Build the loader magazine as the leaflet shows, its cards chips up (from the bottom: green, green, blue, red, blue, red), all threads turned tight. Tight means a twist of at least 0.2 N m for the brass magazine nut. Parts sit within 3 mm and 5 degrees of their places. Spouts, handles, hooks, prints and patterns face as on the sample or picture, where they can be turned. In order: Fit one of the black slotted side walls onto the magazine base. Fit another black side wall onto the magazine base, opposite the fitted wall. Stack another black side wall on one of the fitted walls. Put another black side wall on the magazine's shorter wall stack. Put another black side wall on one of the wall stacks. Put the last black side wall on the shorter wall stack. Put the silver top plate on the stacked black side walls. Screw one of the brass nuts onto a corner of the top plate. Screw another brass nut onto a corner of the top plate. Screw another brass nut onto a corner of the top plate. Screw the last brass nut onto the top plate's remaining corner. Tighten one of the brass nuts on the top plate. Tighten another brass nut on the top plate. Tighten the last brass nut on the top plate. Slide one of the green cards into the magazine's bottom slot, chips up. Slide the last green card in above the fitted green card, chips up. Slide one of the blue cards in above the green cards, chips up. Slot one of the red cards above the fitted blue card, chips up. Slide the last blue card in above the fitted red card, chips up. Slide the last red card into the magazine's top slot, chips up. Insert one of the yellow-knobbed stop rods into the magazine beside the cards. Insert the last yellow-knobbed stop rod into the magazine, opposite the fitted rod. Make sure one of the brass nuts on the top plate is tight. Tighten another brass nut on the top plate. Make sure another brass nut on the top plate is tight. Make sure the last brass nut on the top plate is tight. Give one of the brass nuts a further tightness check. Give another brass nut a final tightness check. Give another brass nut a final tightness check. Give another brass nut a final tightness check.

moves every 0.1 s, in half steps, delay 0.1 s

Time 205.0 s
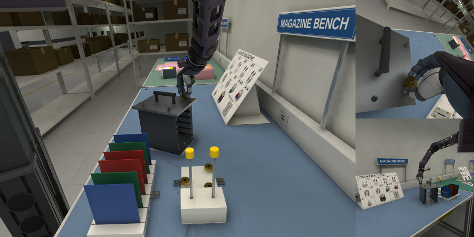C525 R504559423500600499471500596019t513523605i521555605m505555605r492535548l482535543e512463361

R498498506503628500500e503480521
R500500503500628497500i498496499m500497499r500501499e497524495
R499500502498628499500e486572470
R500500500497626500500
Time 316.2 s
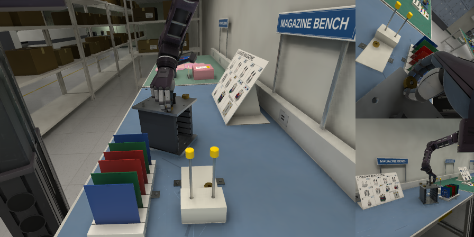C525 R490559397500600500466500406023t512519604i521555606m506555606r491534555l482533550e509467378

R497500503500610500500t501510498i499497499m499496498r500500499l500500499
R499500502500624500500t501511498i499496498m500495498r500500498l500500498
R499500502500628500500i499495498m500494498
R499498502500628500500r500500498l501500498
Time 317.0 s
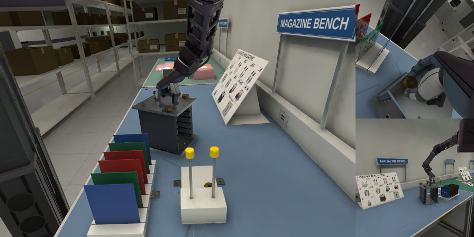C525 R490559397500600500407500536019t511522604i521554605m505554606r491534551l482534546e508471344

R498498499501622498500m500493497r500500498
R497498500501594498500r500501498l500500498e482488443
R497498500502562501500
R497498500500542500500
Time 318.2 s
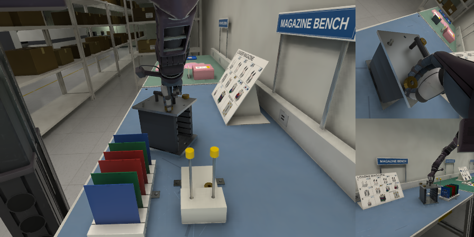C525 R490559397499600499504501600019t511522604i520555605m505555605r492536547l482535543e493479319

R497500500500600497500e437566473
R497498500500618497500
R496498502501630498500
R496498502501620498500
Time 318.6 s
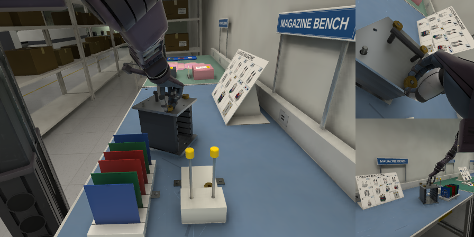C525 R490559397499600500568501573019t513522604i521555605m506555605r492536547l482535543e482493316

R496498502501598498500
R497498503498568499500
R497498503498534499500
R496498502498512499500t502508499i499495499m499494498
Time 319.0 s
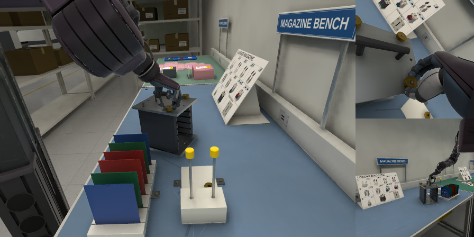C525 R490559397500600500595500532019t512522604i521555605m506555605r492536547l482535543e475504322

R497498500t503509498
Rt503511498i498494499m499493498
Rt502509498i498494499m500494498
Rt501503499i500498499m500498499
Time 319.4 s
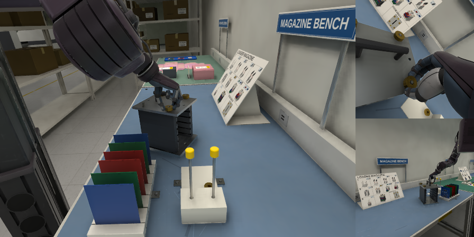C525 R490559397500600500595500532019t512522604i520555606m505554606r492536547l482535543e475504322

Rt500499500i501501500m500501500
Rt500497500i500503500m500503500
Rt500495500i500505500m500505500
Rt500493500i499508500m500508500r500498502l501498502
Rt501495500i499506500r500498505l501498505
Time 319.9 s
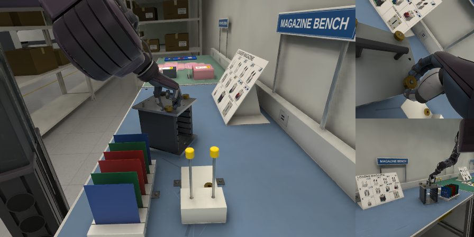C525 R490559397500600500595500532030t512517604i521561606m505560606r492535547l482534543e475504322

Rt501498500i499503500r500498505l500499503
Rm500501500l500500502
Rr500500502l500500501
R499498502500498500500r500500502
R499490502500486500500l500500501
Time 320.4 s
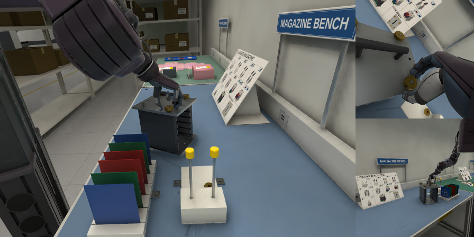C525 R490559397500600500595500532036t513515604i520564606m505564606r492533553l482533547e475504322

R500480503500468500500r500500502l500500501
R501466498500444500500l500500501
R504458493500428500500l501500501
R520472464496434499500r500500501l501500501
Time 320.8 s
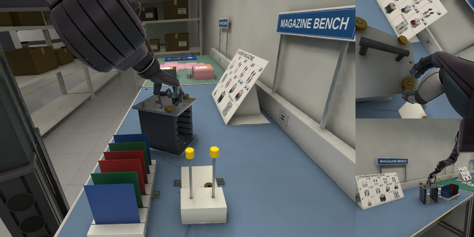C525 R490555397500600500584500554036t513515604i520564606m505564606r492533555l482533548e479495316

R537498434493454496500l500500502
R549532413492484494500
R553554406491508492500l500500501
R552568408491522492500
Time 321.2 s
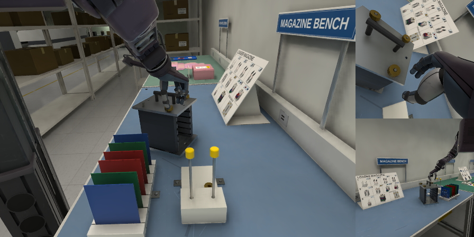C525 R497556384503600496568501573036t513515604i520564606m505564606r492533556l482533550e480482307

R549574411491524492500
R548582415491524492500e487512497
R546586421489524491500e489524507
R543584427489524491500
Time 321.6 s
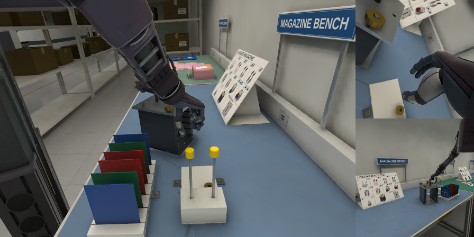C525 R507571367507599489578501562036t513515604i520564606m505564606r492533556l482533550e477484306

R538580433491522492500
R531566445492518494500
R522550458494514495500
R512526479
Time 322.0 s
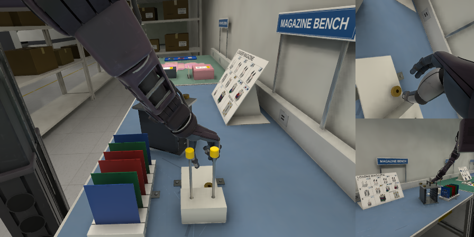C525 R514585354510598483586500551036t513515604i520564606m505564606r492533556l482533550e474491309

R505510491
hold
R499500502
hold
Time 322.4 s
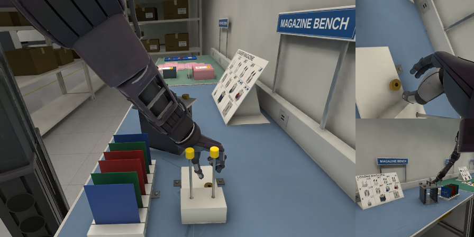C525 R515587352510598482587500549036t513515604i520564606m505564606r492533556l482533550e474492309

R499506504
R500518506
R500534506
R500548506
R500552503
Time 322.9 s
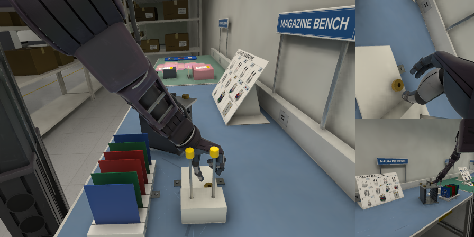C525 R516592352510598482587500549036t513515604i520564606m505564606r492533556l482533550e472497312

R500546503
R499532502
hold
hold
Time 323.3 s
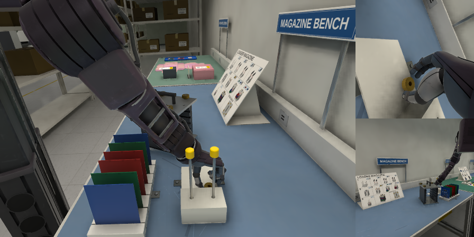C525 R516600353510598482587500549036t513515604i520564606m505564606r492533556l482533550e470502316

hold
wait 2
R502500501
hold
R503498503
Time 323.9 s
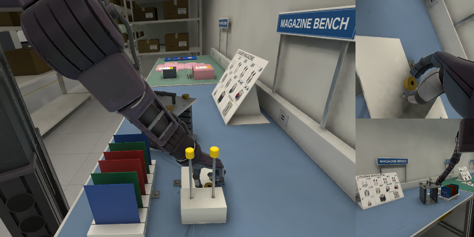C525 R516600352510598482587500549036t513515604i520564606m505564606r492533556l482533550e470502316

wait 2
R499500502
Rt500505500i500494500m500494500
hold
Ri500494499m500494499
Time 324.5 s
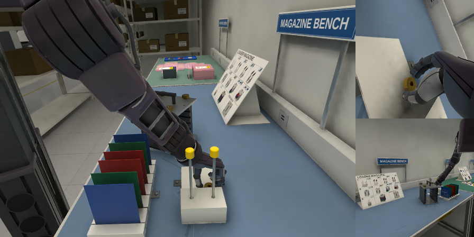C525 R516600353510598482587500549031t513517604i520561606m505561606r492533556l482533550e471502316

Rt500504500i500493499m500494499
Rt500504500i500494500m500494500
Rt500504500i500498500
Rt500503500m500499500
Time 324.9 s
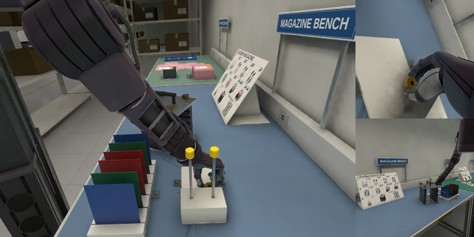C525 R516600353510598482587500549022t513520605i520555606m505554606r492533556l482533550e471502316

Rt501511497i499496498m500497498r500501499l500500499
Rt502518494i499492497m500493496r500500497l501500498
Rt501515496i499493498m500494497
Ri499492498m500493497l501500498
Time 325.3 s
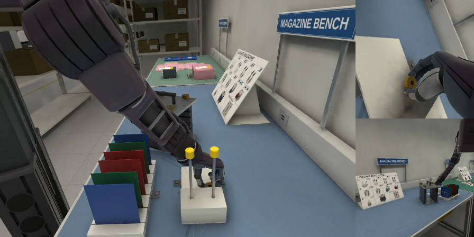C525 R516600353510598482587500549019t513522604i520555605m505554605r492534554l482533549e471502316

Rr500500498l500500498
Rr500500498l500500498
hold
Rr500500498l500500498
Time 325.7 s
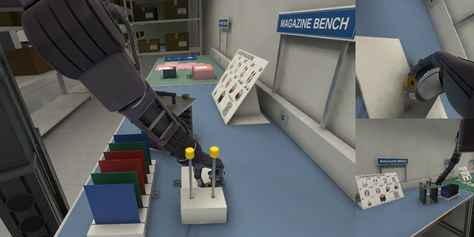C525 R516600353510598482587500549019t513522604i520554605m505554605r492533551l482533546e471502316

hold
R499490502
R499472502r500501498l500501498
R495448503501498498500
R485424511500492500500e519442459
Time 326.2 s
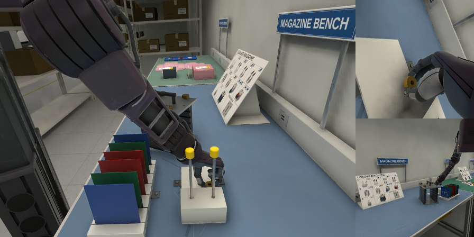C525 R516597353510598482587500549019t513522604i520554605m505554605r492534549l482533544e471499313

R468410523500480500500e520432454
R445410540500464500500t501516495i498491498m500492497r499501499l500501499e518430457
R426418553500450500500t502519494i498490497m500491497
R417424561500444500500t502521494i498489497
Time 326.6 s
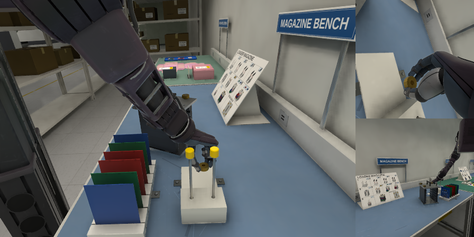C525 R509581358513598484578500562019t513522604i520554605m505554605r492535548l482534543e475487305

R413428563499442502500m500490496r500501499
R413432563499442502500
R413432566499440502500t502520493
R417434571500440500500
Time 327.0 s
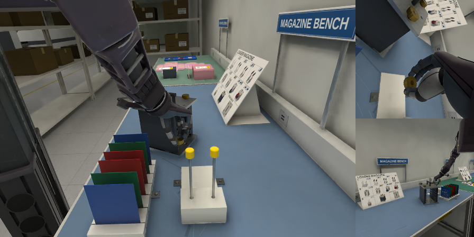C525 R493567369518598489550501587019t513522605i520554605m506554605r492536547l482535542e476480302

R421438578502438501500
R426442587502436501500
R432450597499436502500
R441458607499438502500e548536561
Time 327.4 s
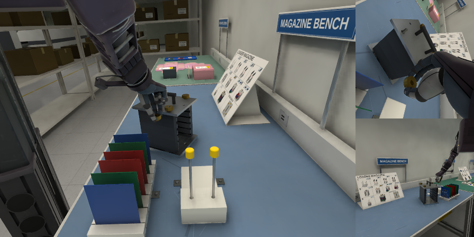C525 R479556384521598497512501599019t513523604i520554605m506554605r492536547l482535542e480481306

R450468609499440502500
R461476606500446500500
R470488585500456500500
R481502560500472500500
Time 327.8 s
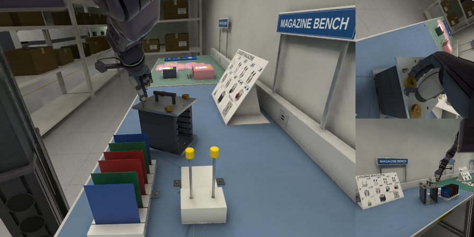C525 R470550403521598504475501597019t513523604i520554605m506554605r492536547l482535542e489488321

R487508534499484502500
hold
R496502505
R499500502502500501500
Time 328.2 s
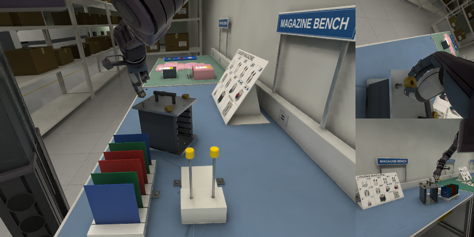C525 R468551409520598505465502594019t513523604i520554605m506554605r492536547l482535542e491490326

hold
hold
R503516500499500502500
R504528498497500503500
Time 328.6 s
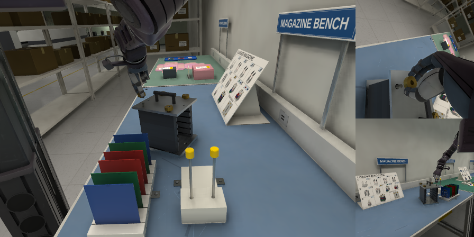C525 R468551409519598506465501594019t513523604i520554605m506554605r492536547l482535542e491490326

R503532500
R502522501
R497512503
R499504502
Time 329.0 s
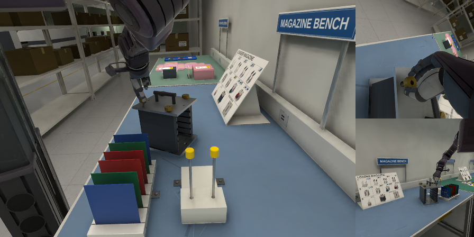C525 R468556409517598505465501594019t513523604i520555605m506554605r492536547l482535542e491491327

hold
hold
R499504502
R499508502
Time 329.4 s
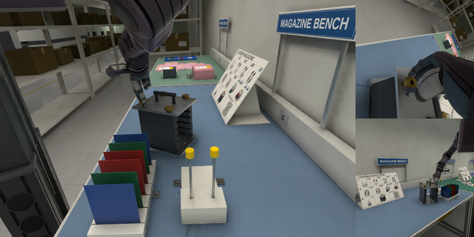C525 R468557409517598505465501594019t513523604i520555605m506554605r492536547l482535542e491492326

R499512502
R499512502
hold
hold
